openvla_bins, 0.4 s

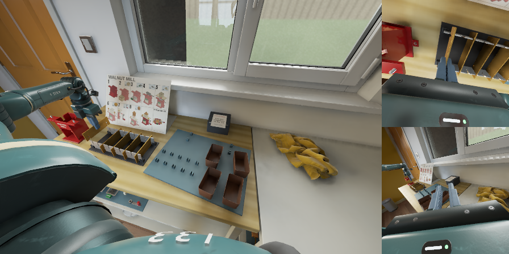R 410 121 269, -49 -55 67, 87 -31 38, 16. L -461 -4 675, 0 77 64, 95 20 -24, 1. Base. Head 31 39. Camera 1325, 0 -78 -63

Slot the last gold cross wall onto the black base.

128 128 128 128 128 128 38 129 136 135 128 128 128 1 128 128 128 128 128
